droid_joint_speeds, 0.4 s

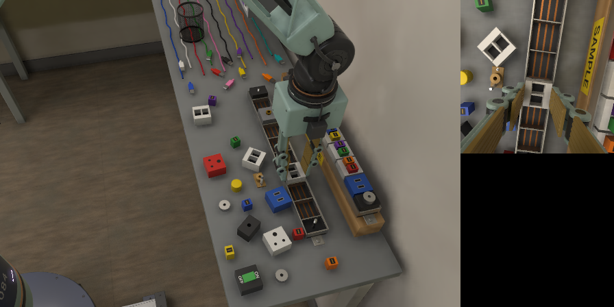R joints -4 41 99 0 40 94, 826 54 48, 0 0 -100, 100 0 0, 43. Torso joints 27. Base. Camera 532 -459 817, 16 60 -78, 97 -25 1

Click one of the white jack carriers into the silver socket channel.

[0.00, 0.00, 0.00, 0.00, 0.00, 0.00, 0.70, 0.000, 0.000, 0.000, 0.000]
